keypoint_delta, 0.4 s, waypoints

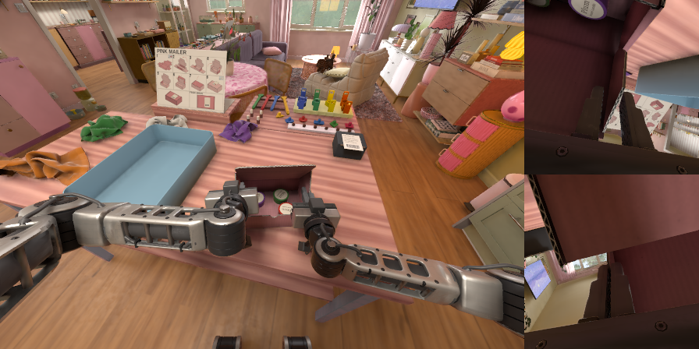R 133 412 337, 0 20 98, -100 -4 1, 2. L -70 368 318, -6 49 87, -100 3 -8, 20. Base. Head 0 45. Camera 1316, 0 71 71, 100 0 0

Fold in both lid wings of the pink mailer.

R500499501496505499505505499 L507459475506517493524524482 B500500499 E500500
